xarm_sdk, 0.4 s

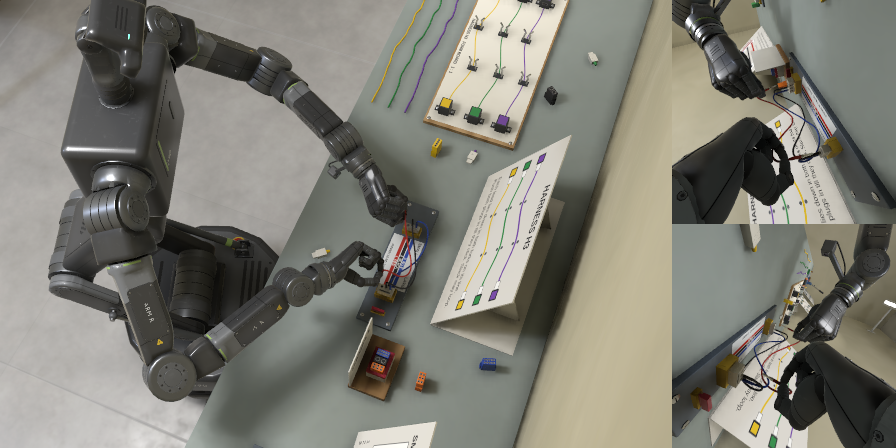R 538 -204 106, 92 -13 -36, 14 99 0, 0, tips 18 38 107, 19 52 109, 6 45 62, -10 44 56, -22 42 51. L 589 -52 98, 89 -14 -44, 13 99 -4, 0, tips 18 -39 107, 19 -51 109, 6 -45 63, -10 -43 56, -22 -42 51. Base. Camera 525 -959 1724, -5 47 -88, 100 5 -4
right.set_servo_cartesian([537.7, -203.7, 105.8, -179.8, 69.0, 172.1])
right.set_gripper_position(0)
right.move_thumb(17.6, 37.9, 107.1)
right.move_index(19.0, 51.5, 109.0)
right.move_middle(6.5, 45.4, 62.2)
right.move_ring(-9.9, 43.7, 55.9)
right.move_little(-22.1, 42.1, 50.5)
left.set_servo_cartesian([588.8, -51.7, 98.5, -174.9, 63.7, 176.8])
left.set_gripper_position(0)
left.move_thumb(18.1, -38.8, 106.9)
left.move_index(19.2, -50.7, 108.6)
left.move_middle(6.4, -45.0, 62.9)
left.move_ring(-10.2, -43.0, 56.0)
left.move_little(-21.8, -41.5, 51.0)
base.move(0.0, 0.0, 0.0)

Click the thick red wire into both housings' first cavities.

right.set_servo_cartesian([537.6, -203.5, 86.9, -179.8, 68.9, 172.0])
right.set_gripper_position(1)
right.move_thumb(18.5, 47.8, 101.8)
right.move_index(20.8, 41.5, 102.7)
right.move_middle(6.5, 45.1, 62.3)
right.move_ring(-10.0, 43.8, 56.0)
right.move_little(-21.7, 42.1, 50.5)
left.set_servo_cartesian([591.9, -52.8, 93.2, -174.9, 63.8, 176.8])
left.move_thumb(21.0, -58.0, 93.8)
left.move_index(23.7, -32.0, 93.4)
left.move_middle(6.4, -45.0, 62.8)
left.move_ring(-10.3, -43.3, 55.8)
left.move_little(-21.4, -41.3, 51.5)
